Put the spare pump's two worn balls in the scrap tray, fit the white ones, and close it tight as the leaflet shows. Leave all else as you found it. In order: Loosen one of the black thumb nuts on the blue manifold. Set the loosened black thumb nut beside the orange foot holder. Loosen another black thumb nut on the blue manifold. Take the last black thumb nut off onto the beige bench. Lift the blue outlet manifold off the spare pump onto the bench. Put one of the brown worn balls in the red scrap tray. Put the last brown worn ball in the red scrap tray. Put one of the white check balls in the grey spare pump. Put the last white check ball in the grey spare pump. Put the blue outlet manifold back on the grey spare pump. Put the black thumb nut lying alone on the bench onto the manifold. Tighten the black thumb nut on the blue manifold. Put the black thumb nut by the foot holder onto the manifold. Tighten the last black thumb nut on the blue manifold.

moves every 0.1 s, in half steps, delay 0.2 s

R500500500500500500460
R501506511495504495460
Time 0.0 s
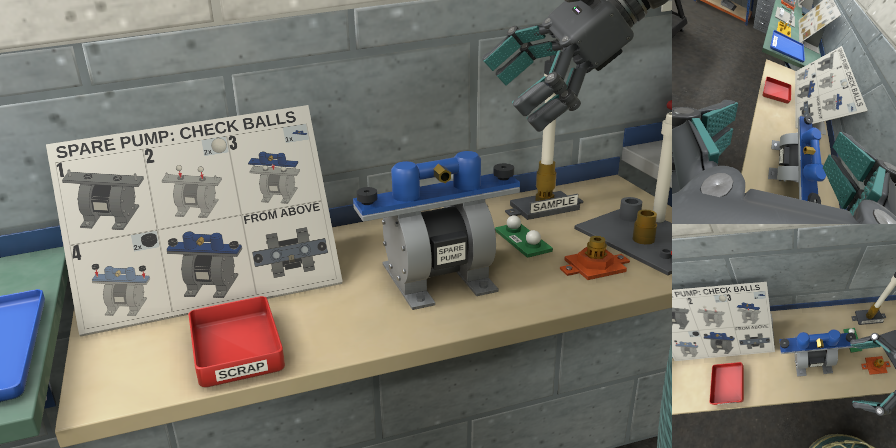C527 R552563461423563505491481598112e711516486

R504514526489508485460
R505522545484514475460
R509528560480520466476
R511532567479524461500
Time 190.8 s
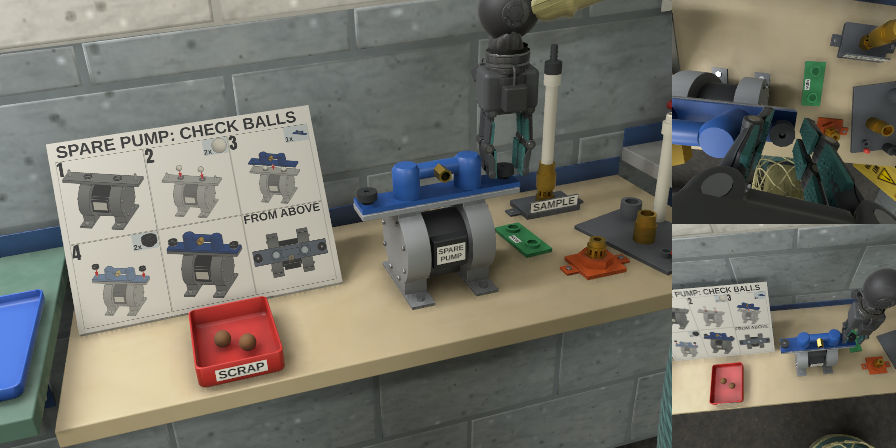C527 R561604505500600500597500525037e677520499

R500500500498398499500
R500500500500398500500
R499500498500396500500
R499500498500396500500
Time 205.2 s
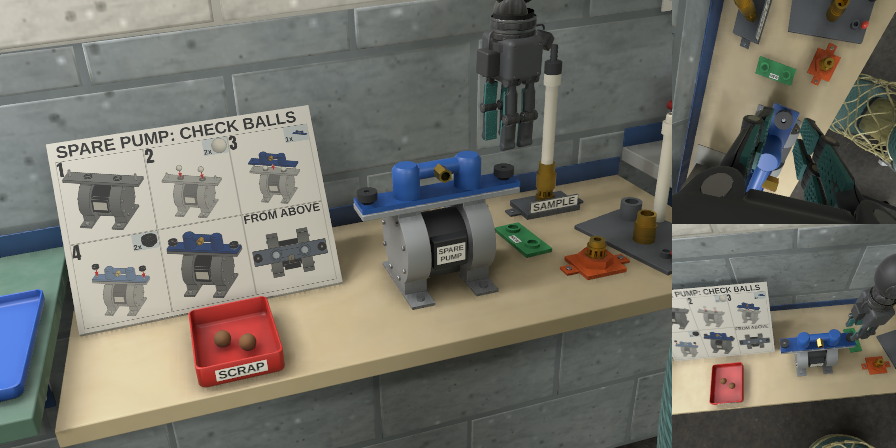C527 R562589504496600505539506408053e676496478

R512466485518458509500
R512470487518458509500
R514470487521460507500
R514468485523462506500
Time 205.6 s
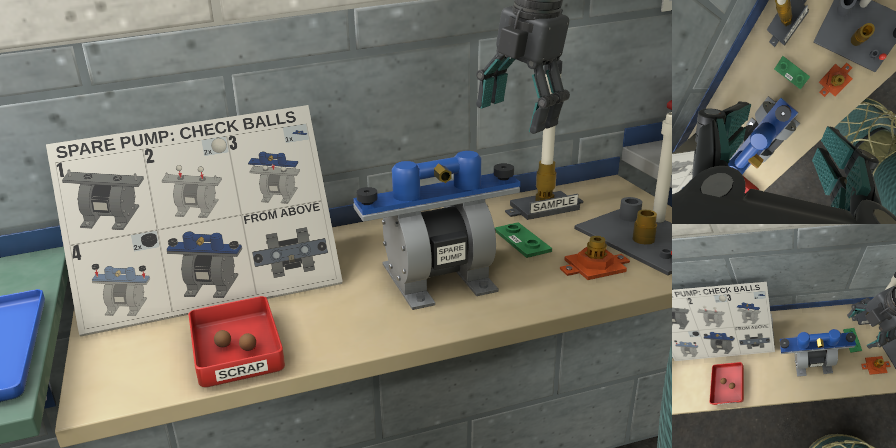C527 R565581501486598516565521427090e688495475

R510468484521462506500
R509472488520464503500
R511476490520470503500
R509480490516478502500
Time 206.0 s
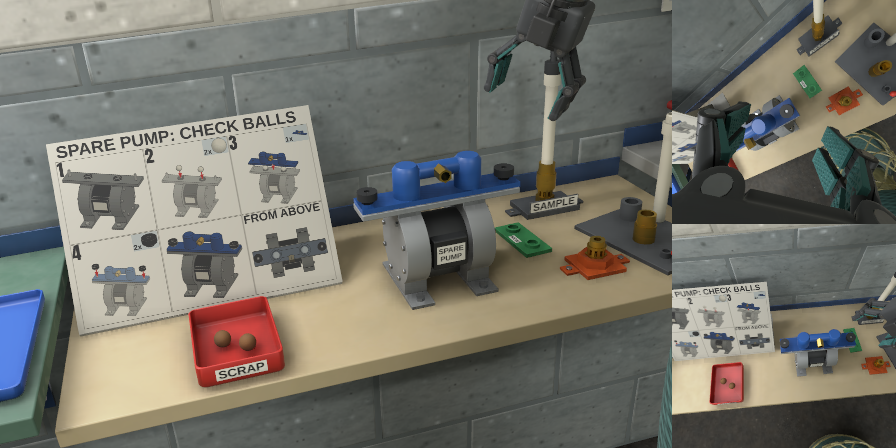C527 R568574498476593526581534453090e698496472

R504486493510486501500
R501496498504492499500
hold
hold
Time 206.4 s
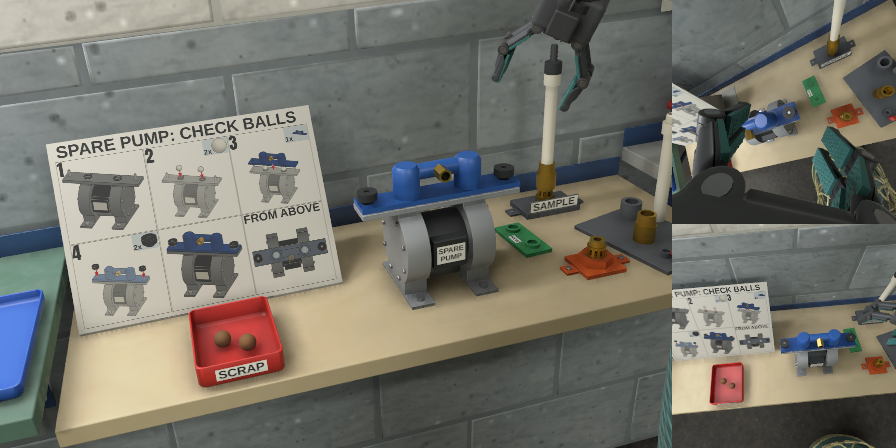C527 R569571497471591531586539466090e702496470

hold
hold
hold
hold
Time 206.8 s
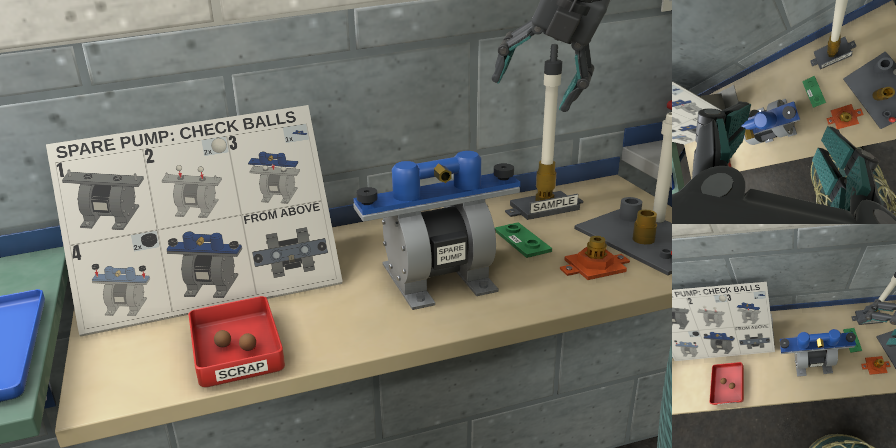C527 R569572497471591531586539466090e702496470

hold
hold
hold
hold
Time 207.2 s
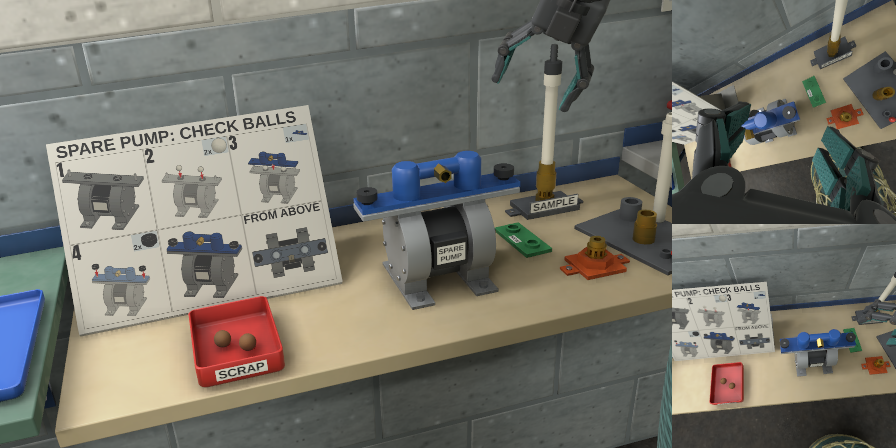C527 R569572497471591531586539466090e702496470

hold
hold
hold
hold
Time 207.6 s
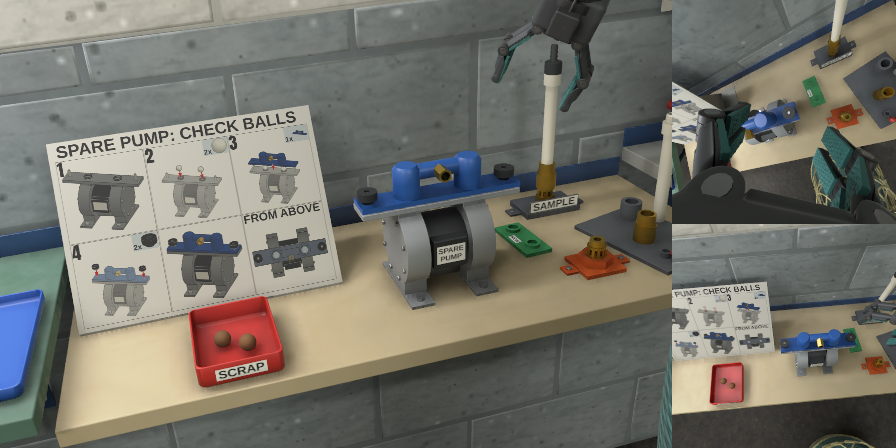C527 R569572497471591531586539466090e702496470

hold
hold
hold
hold
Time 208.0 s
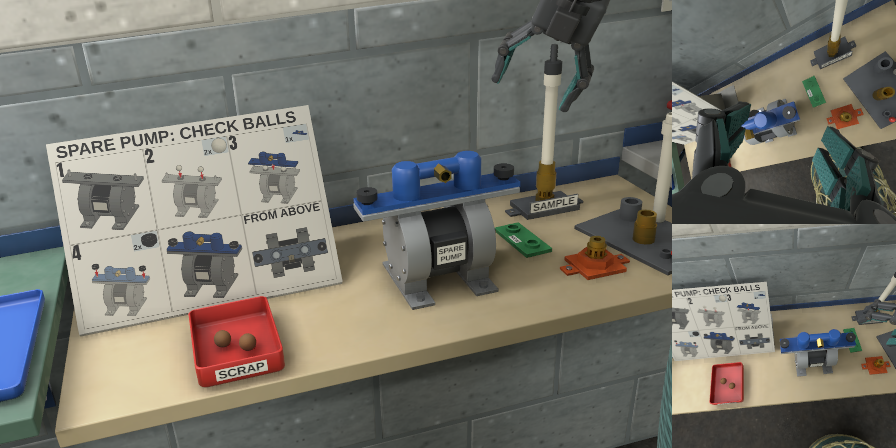C527 R569572497471591531586539466090e702496470

done
